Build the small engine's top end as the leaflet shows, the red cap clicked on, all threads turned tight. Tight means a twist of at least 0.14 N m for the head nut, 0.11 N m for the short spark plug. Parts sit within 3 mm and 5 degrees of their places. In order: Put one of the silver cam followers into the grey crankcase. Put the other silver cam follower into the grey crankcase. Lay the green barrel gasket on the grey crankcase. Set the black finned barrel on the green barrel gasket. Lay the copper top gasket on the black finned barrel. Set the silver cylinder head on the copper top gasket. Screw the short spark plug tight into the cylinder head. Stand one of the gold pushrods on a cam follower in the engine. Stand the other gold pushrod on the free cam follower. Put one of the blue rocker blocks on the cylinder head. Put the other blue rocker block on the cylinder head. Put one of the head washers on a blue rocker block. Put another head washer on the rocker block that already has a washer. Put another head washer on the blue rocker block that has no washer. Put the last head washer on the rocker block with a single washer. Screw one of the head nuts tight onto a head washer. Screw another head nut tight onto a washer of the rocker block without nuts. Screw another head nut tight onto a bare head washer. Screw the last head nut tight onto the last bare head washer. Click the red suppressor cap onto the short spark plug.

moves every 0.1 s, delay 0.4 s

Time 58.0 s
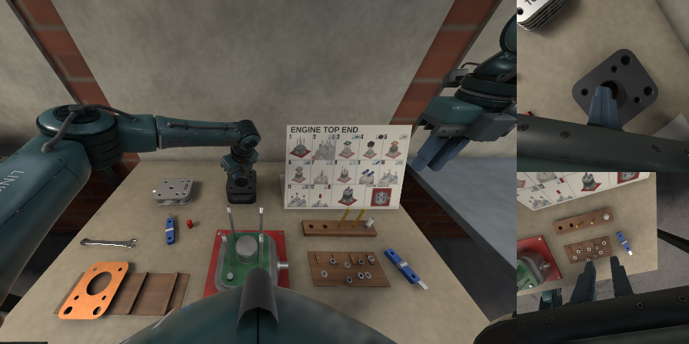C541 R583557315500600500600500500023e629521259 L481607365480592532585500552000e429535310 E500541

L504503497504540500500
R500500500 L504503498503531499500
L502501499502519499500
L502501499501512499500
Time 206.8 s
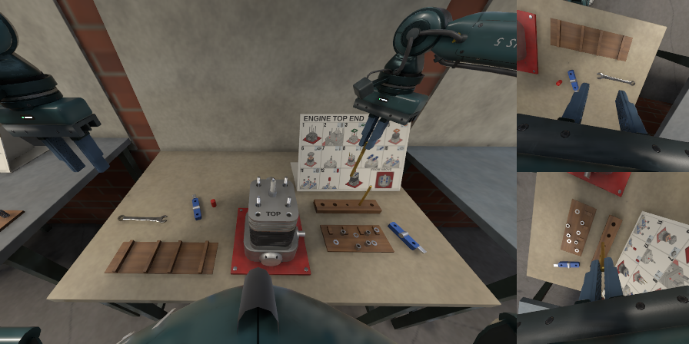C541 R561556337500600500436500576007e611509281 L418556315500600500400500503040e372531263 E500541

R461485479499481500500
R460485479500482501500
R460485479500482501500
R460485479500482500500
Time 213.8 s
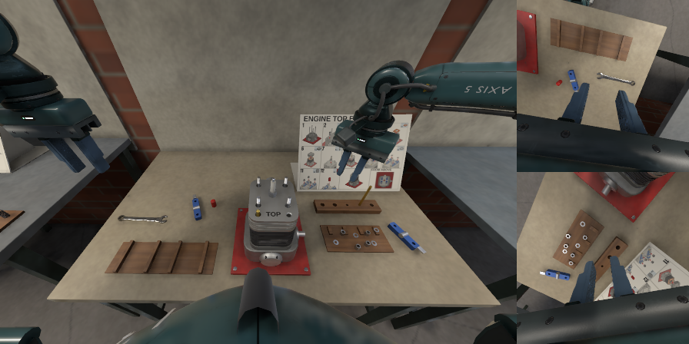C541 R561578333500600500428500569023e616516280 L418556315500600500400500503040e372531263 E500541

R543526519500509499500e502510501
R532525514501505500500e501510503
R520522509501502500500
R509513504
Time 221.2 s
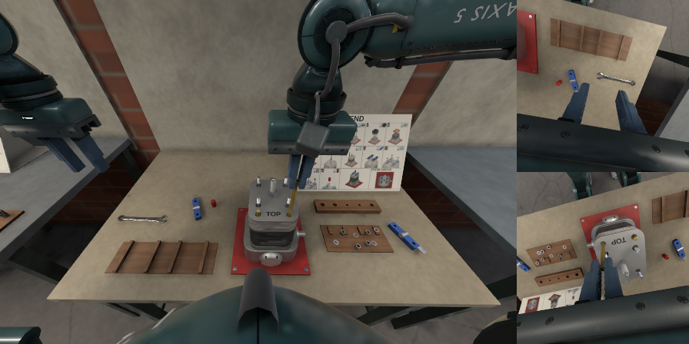C541 R518561304500600500400500501007e591498290 L418556315500600500400500503040e372531263 E500541

R500523500
R500518500
R500513500
R500510500500500500513
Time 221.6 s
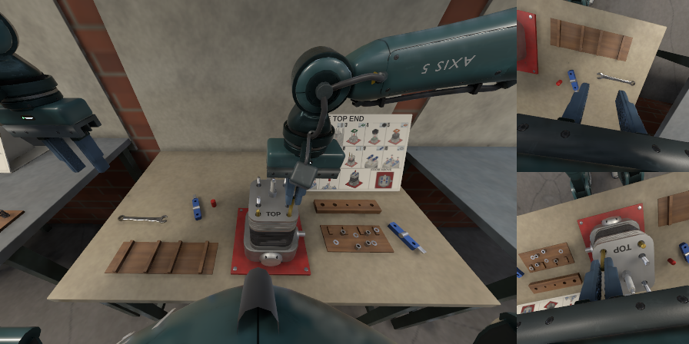C541 R518573304500600500400500501007e591503293 L418556315500600500400500503040e372531263 E500541

hold
hold
hold
hold
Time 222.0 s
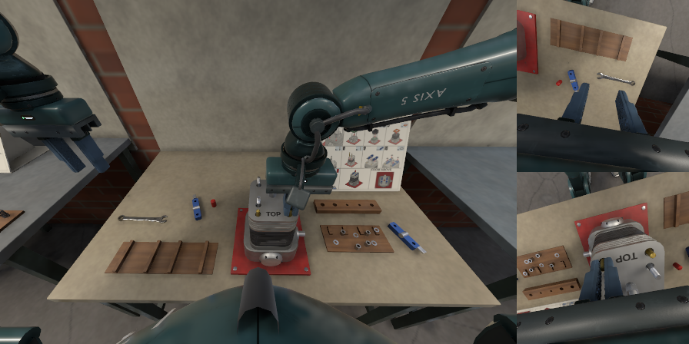C541 R518580304500600500400500501007e590505295 L418556315500600500400500503040e372531263 E500541

hold
R500488500e502493495 L507510510500496500500
R501476500e503488491 L515522521500492500500
R502473501 L520530529500490500500
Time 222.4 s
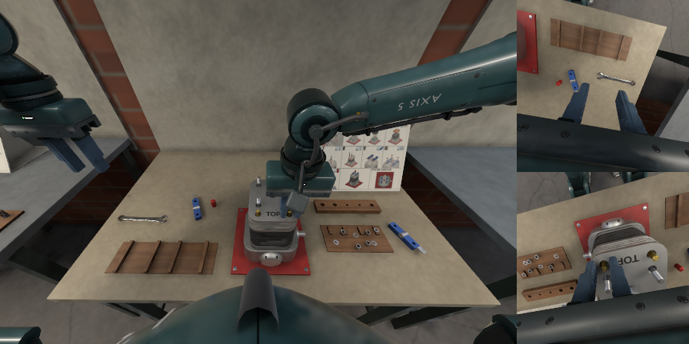C541 R518580304500600500400500501020e590505295 L418556315500600500400500503040e372531263 E500541

R506477501 L522533533500489500497
R520477503 L523536534500488501500
R535475506 L523538533501488501500
R546478507 L522540530501488500500e518508526
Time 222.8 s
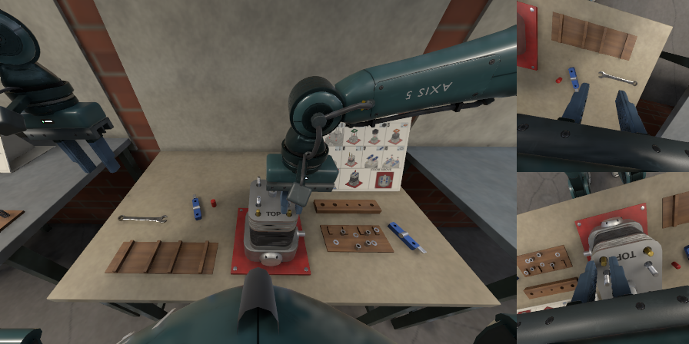C541 R518574304500600500400500501020e591502293 L422562321500600499400500495040e375532269 E500541

R549483508 L520542528501488500500e517508522
R548488508 L517545526501489500500e518513522
R544491507 L515547524501491500500
R530494505 L512548519501494500500
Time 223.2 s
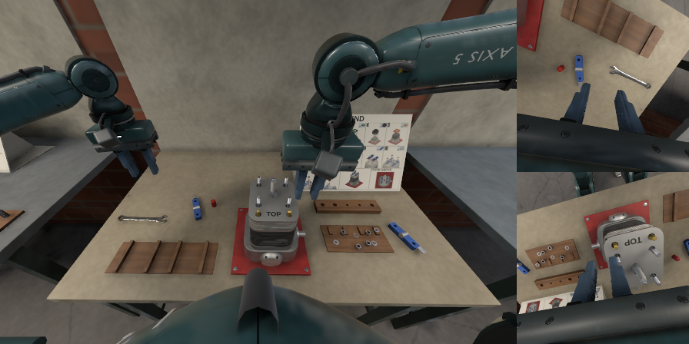C541 R528564306499600500400499501020e603502284 L432578335500600499402500478037e382535282 E500541

R518497503 L510551515
R520496504 L507552512
R530495505 L504551507e510519507
R542495507 L502541503
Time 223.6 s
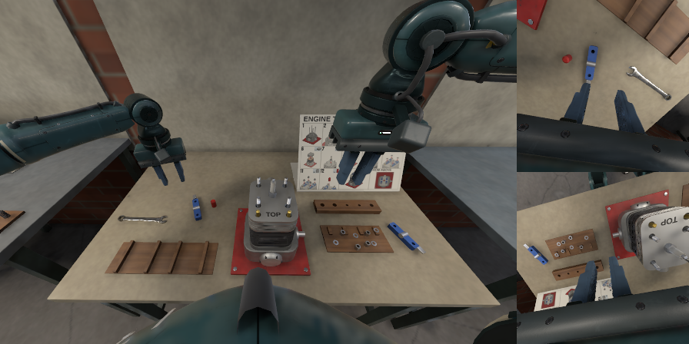C541 R547559309499600500400499501020e615508275 L439597346500600499407500464037e390543290 E500541

R549494508e519516476 L501529501
R552495508e518516476 L500515500
R549499508e515516479 L500505500
R537505506
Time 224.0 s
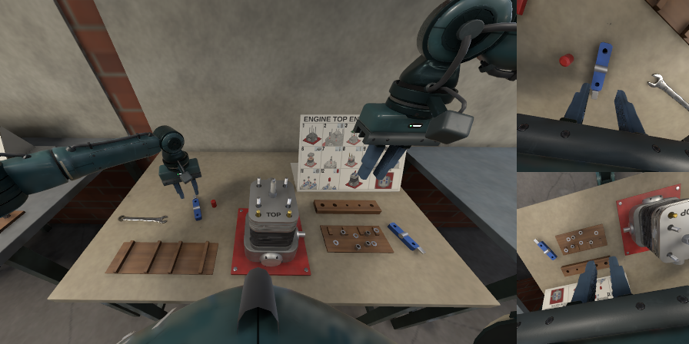C541 R561556312499600500400499501020e622513268 L442620350500600500407500463037e395550294 E500541

R523508504
R511506502
hold
R500500500 L500500500
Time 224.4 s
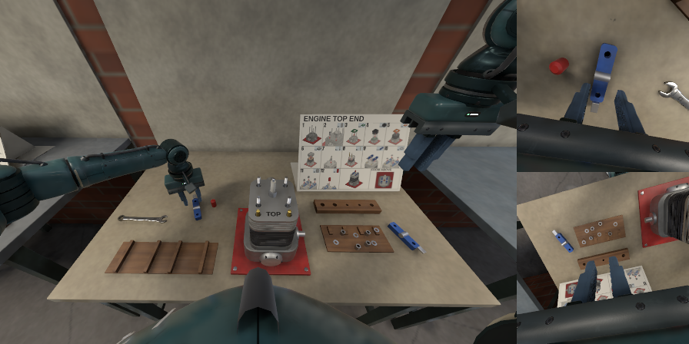C541 R580556315499600500400499501020e628520260 L442624350500600500407500463037e395552294 E500541

hold
hold
hold
hold
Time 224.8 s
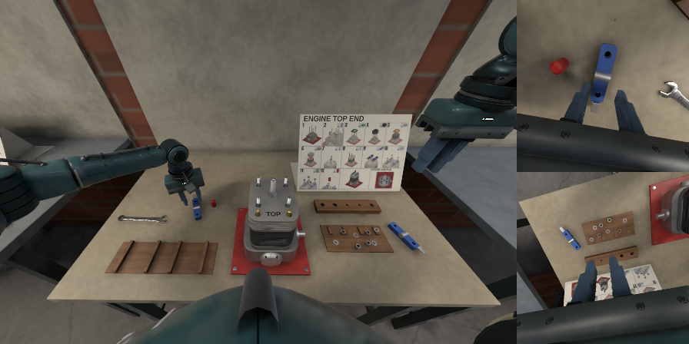C541 R583558316499600500400499501020e629521258 L442624350500600500407500463037e395552294 E500541

hold
R499500500
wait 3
L501504503
L503508505
L502511504
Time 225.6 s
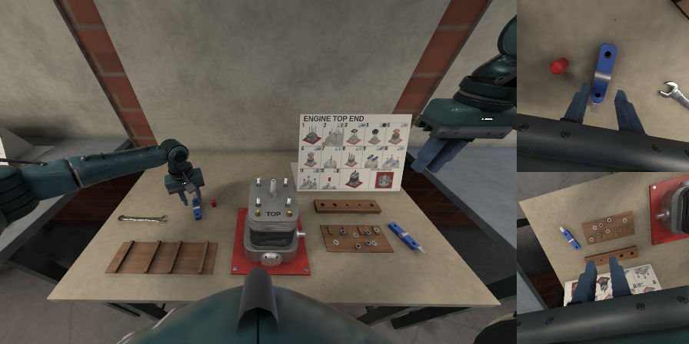C541 R583557316499600500400499501020e629521259 L442624350500600500407500463037e395552294 E500541

L500512501
L500511500
L500509500
L500506500
hold
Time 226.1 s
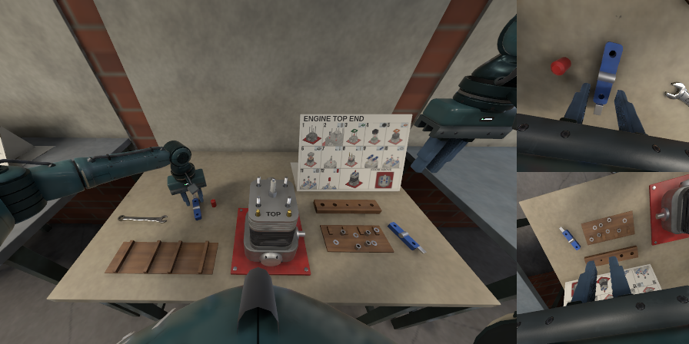C541 R583558316499600500400499501020e629521259 L443628352500600500407500463037e397554295 E500541

hold
L500499500500500500463
hold
L500500500
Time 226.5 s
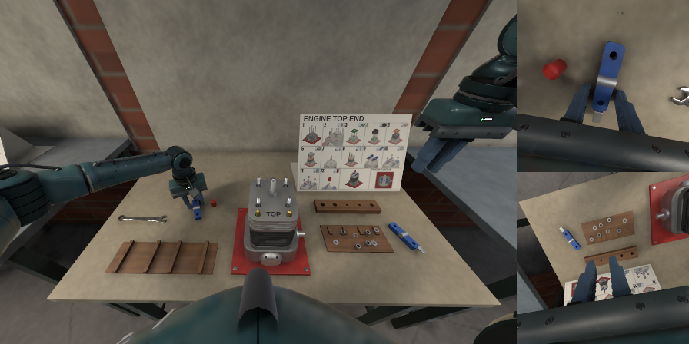C541 R583558316499600500400499501020e629521259 L443631352500600500407500463037e398555295 E500541

hold
hold
hold
L501490500500502500500
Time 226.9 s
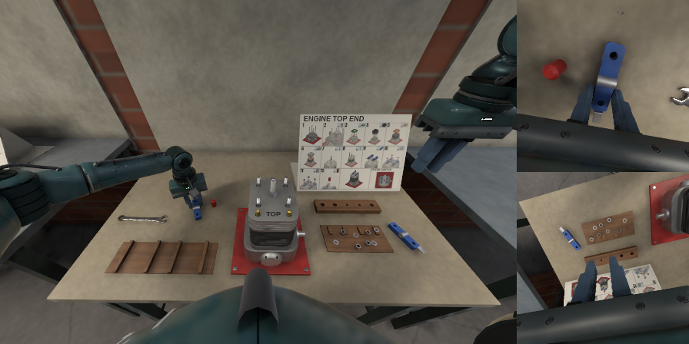C541 R583558316499600500400499501020e629521259 L443631352500600500407500463022e398555295 E500541

L501479500500506500500
L502470499500519500500
L504467497500532500500
L508466495500539500500e497483500
L512467493500541500500e499481502
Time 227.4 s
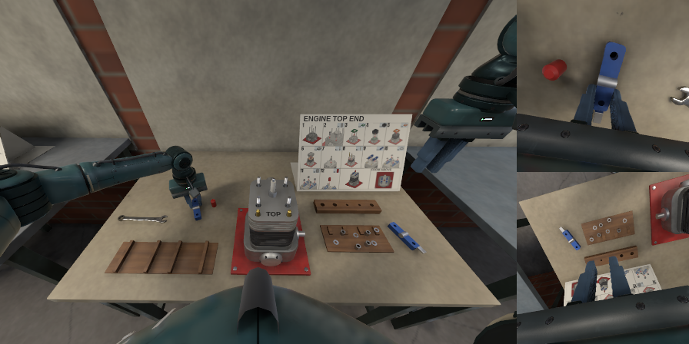C541 R583558315499600500400499501020e629521259 L443628352500600500406500465022e397554295 E500541

L515469491499541500500
L516471489499541500500
L519471488500541500500
L521474487500541500500
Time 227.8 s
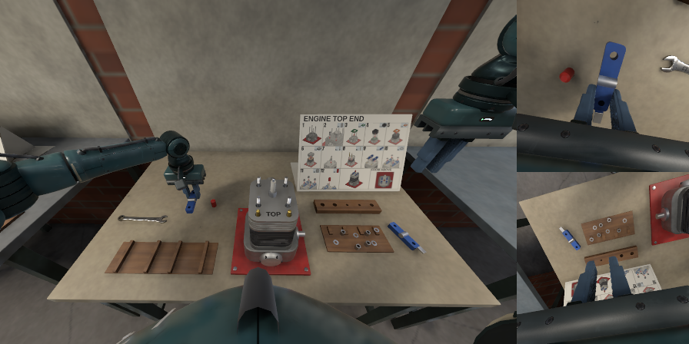C541 R583558316499600500400499501020e629521259 L446615350500600500401500511022e395547295 E500541

L522475486499541500500
L523477486499541500500e507488505
L524478485500541500500e509486506
L524479484500541500500
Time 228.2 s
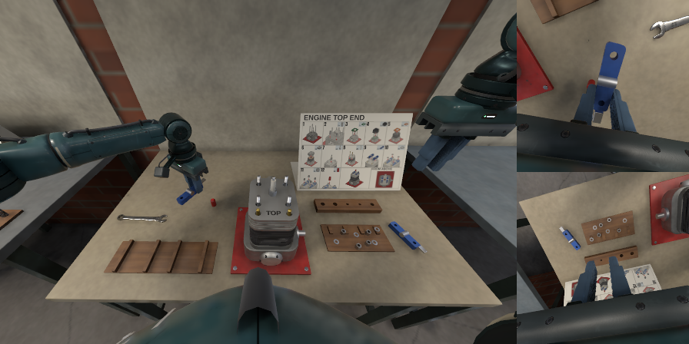C541 R583556316500600500400500501020e629521259 L453601345500600501425499566022e396541296 E500541

L524481483499541500500
R500499500 L525480484500541500500
L525481484500541500500
L526481483500541499500
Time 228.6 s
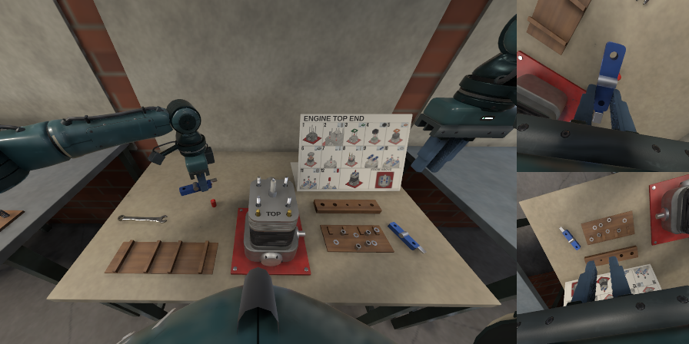C541 R583557316499600500400499501020e629521259 L462592339499600500477499597022e400537298 E500541

L526481483500541499500e514490507
L526481483500541500500e518487508
L526481484500541500500
L526482483499541500500
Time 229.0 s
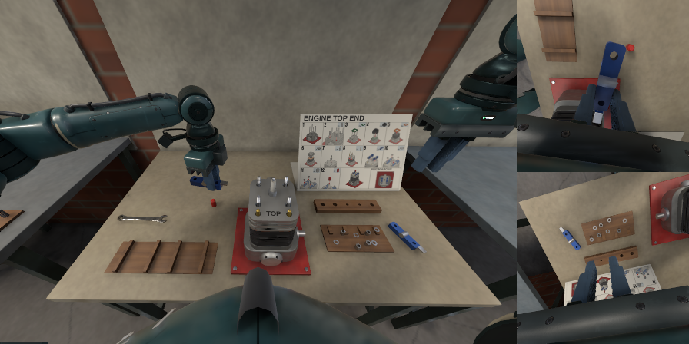C541 R583557315499600500400499501020e629521259 L473584332499600500537500593022e405534301 E500541

L525483483499541500500
L526483483500540500500
L528483482500533499500
L528485481500523499500e524488505
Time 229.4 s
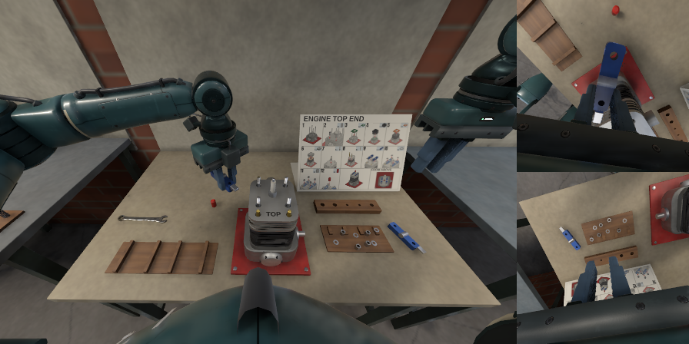C541 R583557315499600500400499501020e629521259 L485575323500600500587500549022e413531305 E500541

L522492485500512500500e520492504
L515499490e514498503
L507502495e507502502
Le500499500
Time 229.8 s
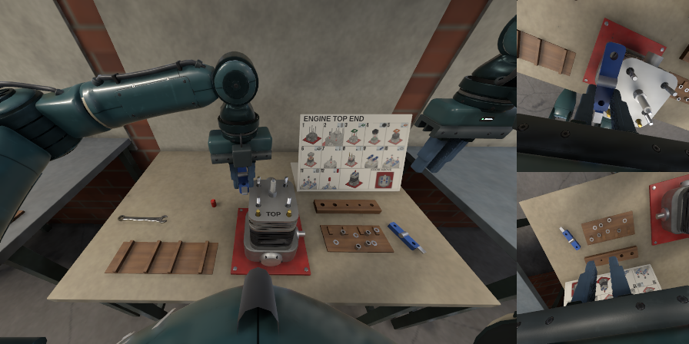C541 R583557315499600500400499501020e629521259 L496569317500600500600500505022e423527307 E500541

L500500500
hold
L500501501
L500504502500501500500
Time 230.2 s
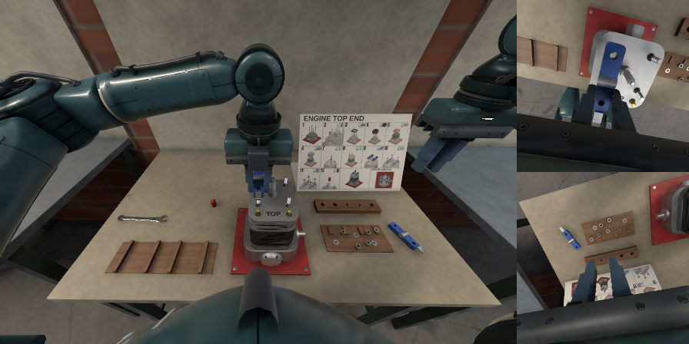C541 R583557315499600500400499501020e629521259 L501568313499600500600501499022e427527308 E500541

L499507503499501499500
L499507503
L500506501500500500500
L500506500
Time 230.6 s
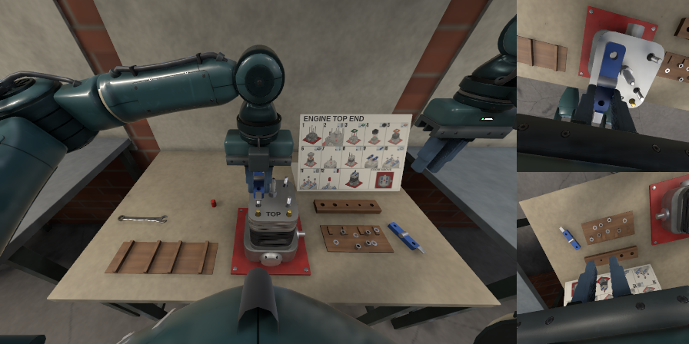C541 R583557315499600500400499501020e629521259 L501569313499600500600501499022e427527308 E500541

L500505500
L500503500
hold
hold
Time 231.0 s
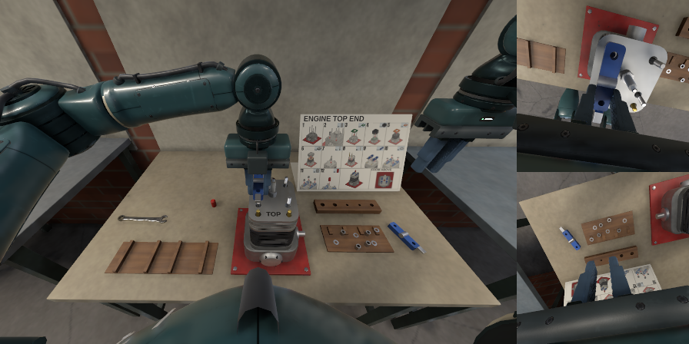C541 R583557315499600500400499501020e629521259 L501572314500600499600500498022e426529309 E500541

hold
hold
L500507500
L500515499
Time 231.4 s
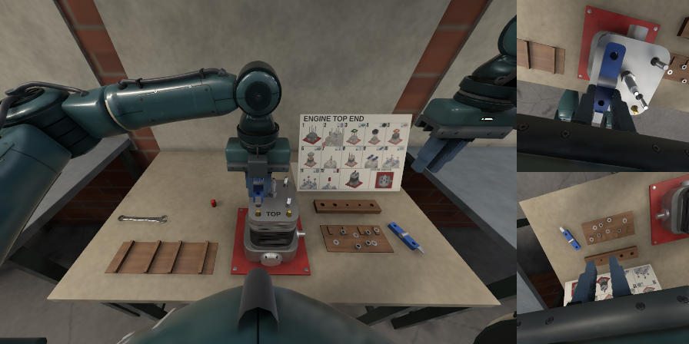C541 R583557315499600500400499501020e629521259 L501573314500600499600500498022e426529309 E500541

L499515499
L499511500500500500510
L500505500500500500507
hold
hold
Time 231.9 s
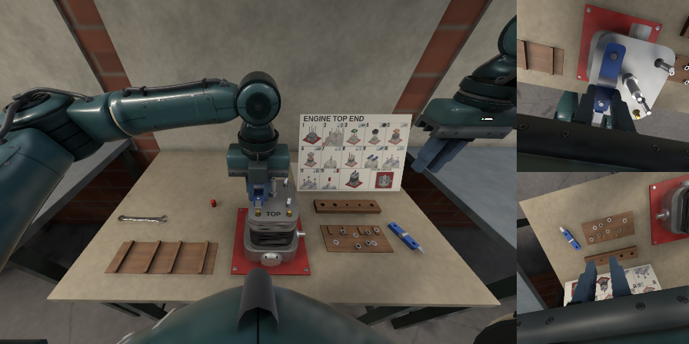C541 R583557315499600500400499501020e629521259 L501578314500600499600500498022e426532309 E500541

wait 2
R511510499497497500503 L500488500
R522520499493494500507 L499477500
R531529498491491499500 L492476500
R535533498489490499504 L481481501
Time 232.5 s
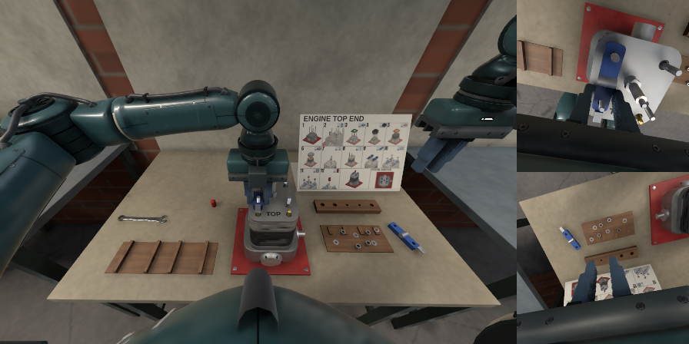C541 R583557315499600500400499501020e629521259 L501579314500600499600500498029e426533309 E500541

R536535498489489498500 L466485501
R535537498489489497504 L456487501500499500500e460495485
R532539498489489497500 L450488500
R530540498490489497500 L449488500e455494476
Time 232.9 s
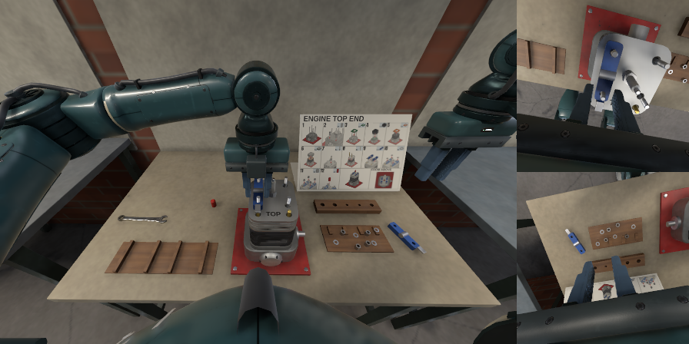C541 R595568315501599487401499489031e630526257 L497570314500600499600500498029e423529308 E500541

R526542499492491497500 L450489501e458496474
R523544499494493498500e498505508 L450488501e461497472
R519546500e498506506 L450488500500499500500e463493468
R515547501500499499500 L450488500e466494466
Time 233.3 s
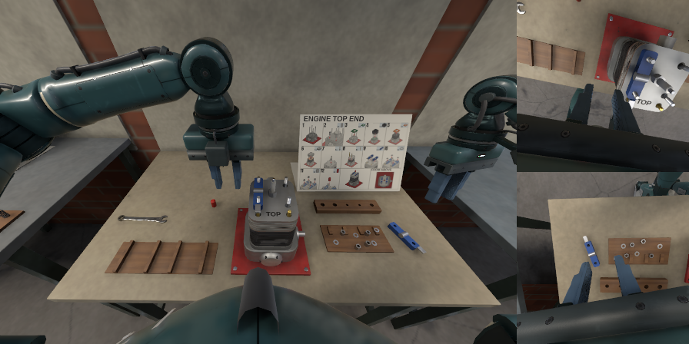C541 R607583314506596474403500475035e631530259 L479565314500600500600500499029e404527300 E500541

R510548500e499515506 L450489500e469501467
R507546500e498515507 L450489501e473505469
R504537500 L450489501e476506469
R502525501 L450490501e479506470
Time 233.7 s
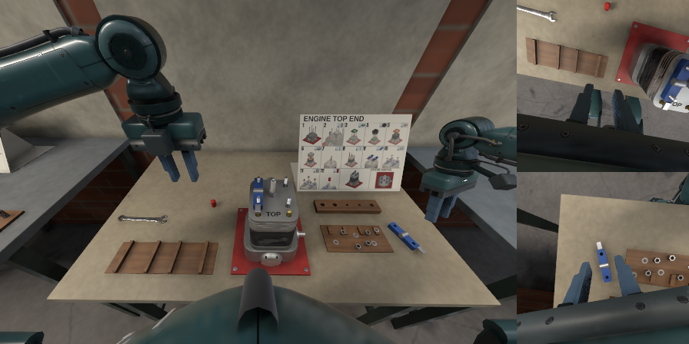C541 R617605314511594467405500467035e630533262 L455560314501600500600499500029e388525286 E500541

R500513501 L450493501500499501500
L453496501
L465502500
L479506500
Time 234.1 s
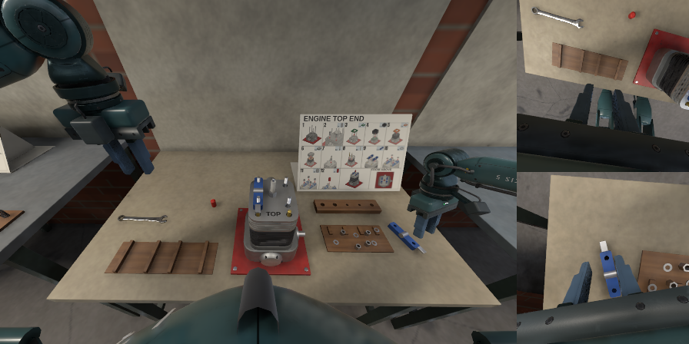C541 R619620314511594467405500468035e629538265 L436555314501600500600499500029e377528272 E500541

L491506500
L497502500
L500500500
hold
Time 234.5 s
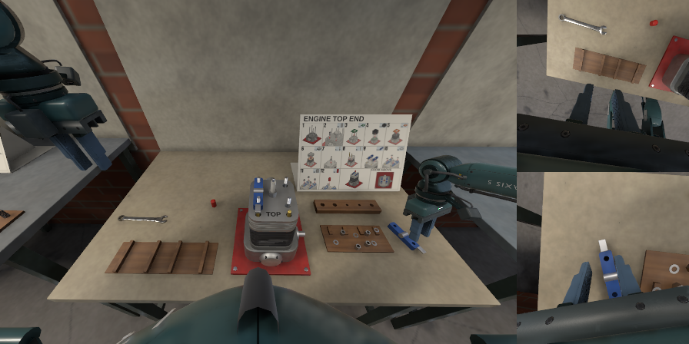C541 R619622314511594468405500467035e629538266 L419555315500600500600500500029e372531264 E500541

hold
hold
R497508501500499500500
R495516502
R496518501499499500500e497508508
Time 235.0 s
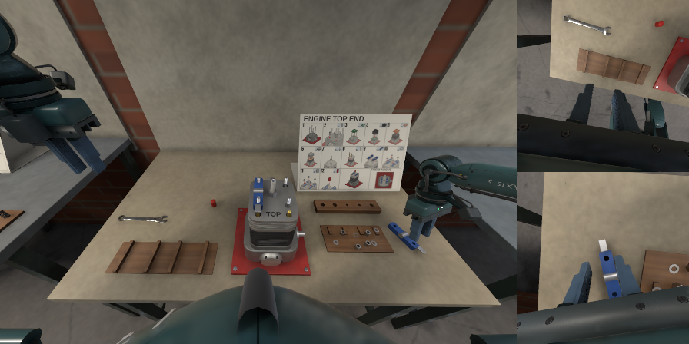C541 R619622314511594468405500468035e629538266 L418556315500600500600500501029e372531263 E500541

R498516500e499510504
R500513500e499509502 Le500502501
R500510500
hold
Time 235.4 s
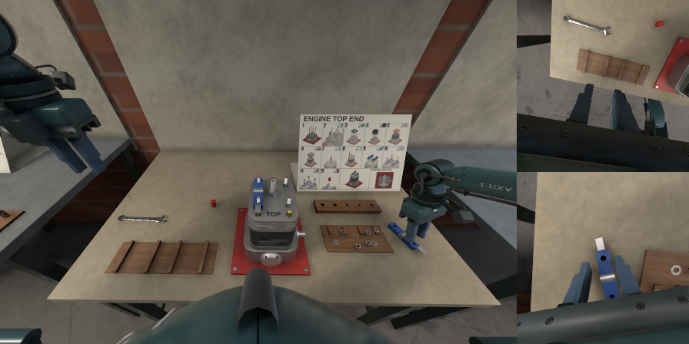C541 R617627315512594467406500466035e628540268 L418556315500600500600500501029e372531263 E500541

R500502500
hold
R500500500500500500465
hold
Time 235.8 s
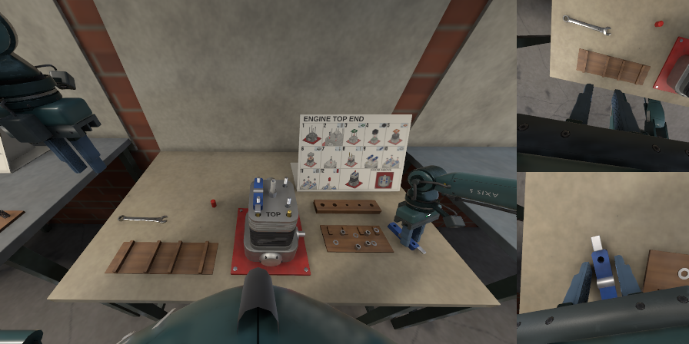C541 R617631315511594467406500466035e627543269 L418556315500600500600500501029e372532263 E500541

hold
hold
hold
hold
hold
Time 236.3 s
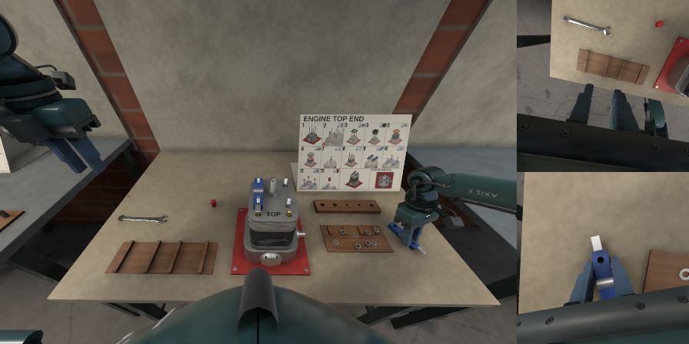C541 R617631315511594467406500466022e627543269 L418556315500600500600500501029e372532263 E500541

hold
R498491500
R493481500
R480475501501502500500
R467473500500504500500
R459472500500505500500
R456471500500505500500
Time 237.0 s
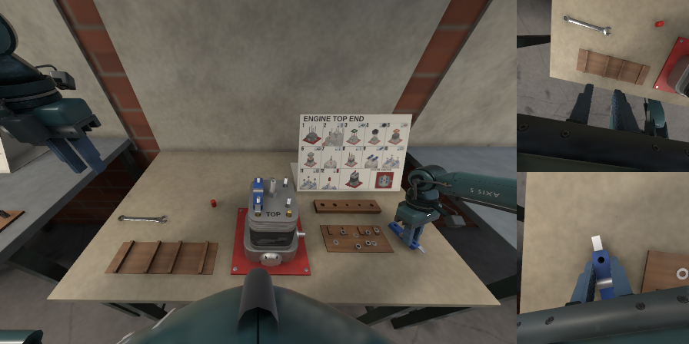C541 R616628315512594467406500466022e628542268 L418556315500600500600500501029e372532263 E500541

R454471499500505500500
R454471500500505500500e491488515
R454472500500505501500e490487516 Le499497497
R454472500500505501500e489489517
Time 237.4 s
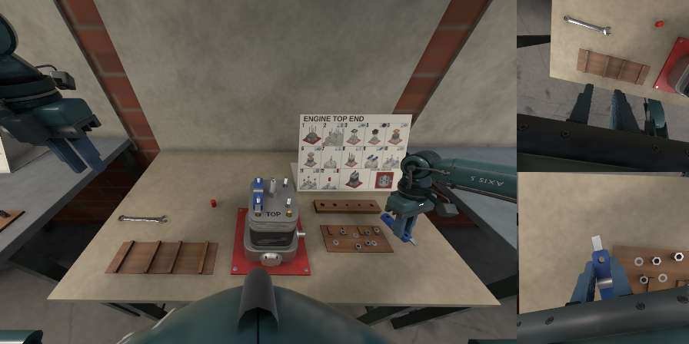C541 R600616314510594467404500472022e627539269 L418556315500600500600500501029e372532263 E500541

R454472500500505501500e487488518
R454472500500505500500
R454471500500505500500
R454471499500505501500
